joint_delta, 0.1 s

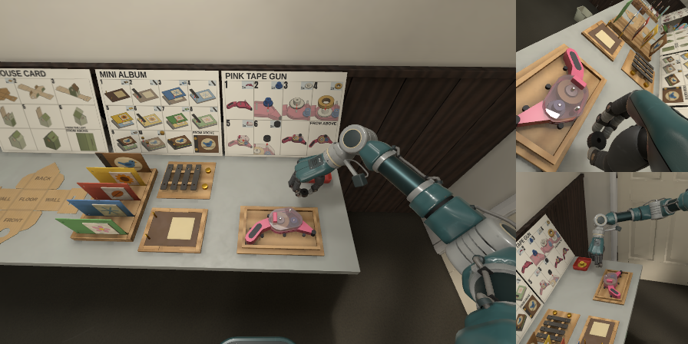R joints 46 43 -53 81 94 -73 -70, 526 -144 79, 0 1 -100, -4 100 1, 18, tips 15 29 124, 23 62 125, 6 62 125, -10 42 57, -22 42 51. Torso joints 750. Base. Head 0 52. Camera 129 -4 685, 61 0 -79, 0 -100 0

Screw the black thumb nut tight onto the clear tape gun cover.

R507484487507507458448486t501515496i499491497m500494497r499501499l500500500 B500500500
